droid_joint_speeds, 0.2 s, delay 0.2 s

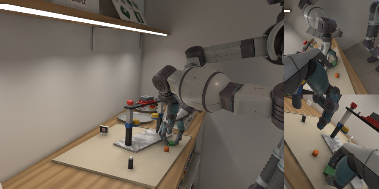R joints 91 10 -116 108 30 -70 101, 523 196 850, 0 0 -100, 95 31 0, 28, tips 21 32 153, 34 81 155, 9 81 155. L joints 28 67 -21 112 100 -74 -61, 504 349 972, 1 0 -100, -7 100 0, 46, tips 22 -13 153, 22 -103 155, 9 -54 92. Torso joints 544. Base. Camera 303 1468 1327, 28 -94 -19, -95 -30 5

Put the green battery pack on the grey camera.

[-0.03, 0.05, 0.10, 0.05, 0.01, -0.07, -0.09, 0.90, 0.005, 0.042, -0.008, -0.005, -0.011, -0.004, 0.000, -0.012, -0.008, 0.00, 0.00, 0.00, 0.01, 0.00, 0.00, 0.01, 0.62, 0.000, 0.000, 0.000, 0.000, 0.000, 0.000, 0.000, 0.000, 0.000, -0.001, 0.000, 0.000, 0.00]
